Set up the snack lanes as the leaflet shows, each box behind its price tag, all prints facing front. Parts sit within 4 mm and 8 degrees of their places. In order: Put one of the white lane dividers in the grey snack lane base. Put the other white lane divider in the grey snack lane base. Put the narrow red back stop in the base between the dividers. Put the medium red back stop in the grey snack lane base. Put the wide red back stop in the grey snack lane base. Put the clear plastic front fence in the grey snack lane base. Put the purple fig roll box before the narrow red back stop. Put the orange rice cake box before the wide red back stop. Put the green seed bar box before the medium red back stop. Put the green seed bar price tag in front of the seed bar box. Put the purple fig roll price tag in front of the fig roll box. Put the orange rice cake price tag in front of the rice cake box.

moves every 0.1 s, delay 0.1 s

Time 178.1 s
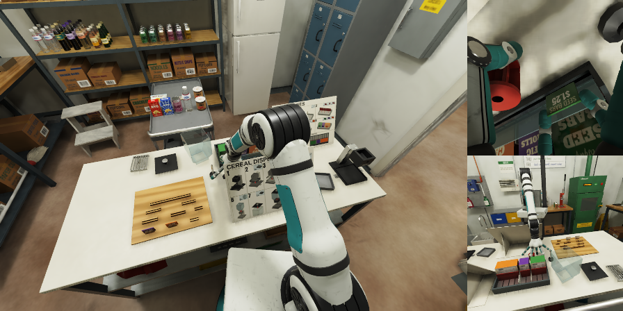C549 R495703404493597525475474593089t500448647i613463629m531542646r469542646l387463629e524566326

R499502503
R500501503
R500500503
R500500502
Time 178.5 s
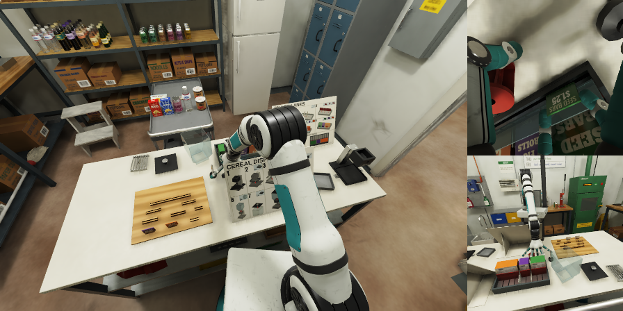C549 R494705406493597524475475594088t500448647i613463629m531542646r469542647l387463629e523568327

R500500502
R500501501
R501502499m494499500
R501503499m498499500r502499499
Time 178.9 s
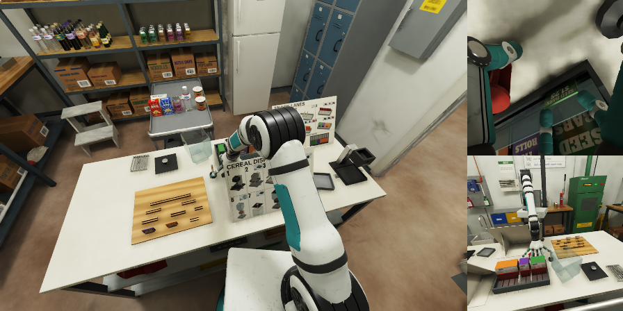C549 R494706407493597524475475594084t500448647i613463629m526542646r474541646l387463629e523569328

R501503500m503500501r496501500
R500503501m504501501
R500502502m504502501
Rm504503500r498501500
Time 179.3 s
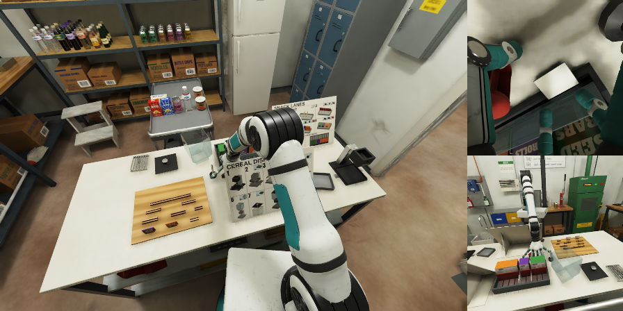C549 R494707408493597525475475594084t500448647i613463629m529539647r471541646l387463629e523570329

Rr498502500
Rm503505500
R500499501m503506500
Rr498503501
R500496501m503507501r498504501
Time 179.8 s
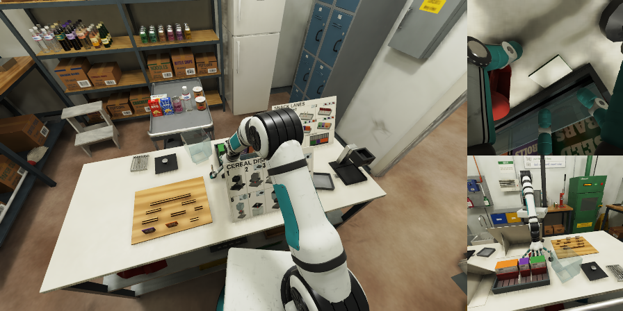C549 R494707408493597525475474593085t500448647i613463629m530539646r470540646l387463629e523570329

R500493501
R500491501m503507500
R500491501m503507500
R500493501m502507500
